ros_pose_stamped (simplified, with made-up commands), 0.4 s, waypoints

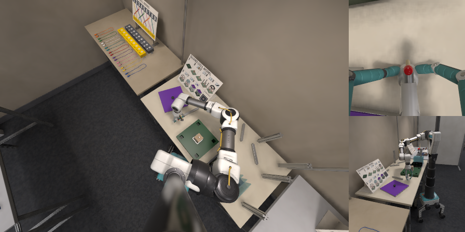R 403 163 883, 0 0 -100, -39 92 0, 27, tips 0 -18 198, 19 11 199, -16 10 199. Base. Head 24 69. Camera 29 20 1994, 33 15 -93, 40 -91 0
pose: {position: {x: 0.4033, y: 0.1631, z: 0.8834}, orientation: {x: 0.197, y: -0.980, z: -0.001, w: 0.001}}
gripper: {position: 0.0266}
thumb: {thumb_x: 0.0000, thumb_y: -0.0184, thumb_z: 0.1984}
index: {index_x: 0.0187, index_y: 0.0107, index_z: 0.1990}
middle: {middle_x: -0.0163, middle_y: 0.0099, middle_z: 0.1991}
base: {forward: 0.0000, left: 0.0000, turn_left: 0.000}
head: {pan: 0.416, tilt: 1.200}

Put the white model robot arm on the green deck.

pose: {position: {x: 0.3877, y: 0.1260, z: 0.9267}, orientation: {x: 0.431, y: -0.902, z: 0.000, w: 0.003}}
gripper: {position: 0.0121}
thumb: {thumb_x: 0.0000, thumb_y: 0.0002, thumb_z: 0.1924}
index: {index_x: -0.0072, index_y: -0.0036, index_z: 0.1889}
middle: {middle_x: 0.0089, middle_y: -0.0045, middle_z: 0.1889}
